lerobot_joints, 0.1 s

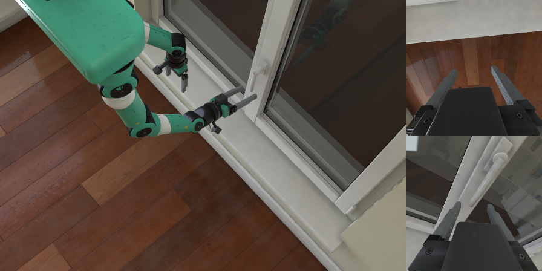R joints 18 3 56 -31 25 2, 458 -291 664, 98 -9 -17, -1 -91 42, 62. L joints -37 46 9 0 -55 37, 332 -52 569, 0 0 -100, 0 -100 0, 80. Torso joints 324. Base. Camera -339 -827 2316, 31 28 -91, 75 -66 5
{"right_j1.pos": 17.8, "right_j2.pos": 2.7, "right_j3.pos": 55.8, "right_j4.pos": -31.4, "right_j5.pos": 24.5, "right_j6.pos": 1.7, "right_grip.pos": 77, "left_j1.pos": -37.2, "left_j2.pos": 46.3, "left_j3.pos": 8.7, "left_j4.pos": -0.1, "left_j5.pos": -54.9, "left_j6.pos": 37.3, "left_grip.pos": 100, "t1.pos": 323.7, "forward.pos": 0.0, "left.pos": 0.0, "turn_left.pos": 0.0}

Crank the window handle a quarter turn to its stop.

{"right_j1.pos": 15.8, "right_j2.pos": 9.5, "right_j3.pos": 47.5, "right_j4.pos": -26.3, "right_j5.pos": 24.2, "right_j6.pos": -3.0, "right_grip.pos": 69, "left_j1.pos": -37.2, "left_j2.pos": 46.5, "left_j3.pos": 8.4, "left_j4.pos": 0.0, "left_j5.pos": -54.8, "left_j6.pos": 37.2, "left_grip.pos": 100, "t1.pos": 323.7, "forward.pos": -0.1, "left.pos": 0.0, "turn_left.pos": 0.0}
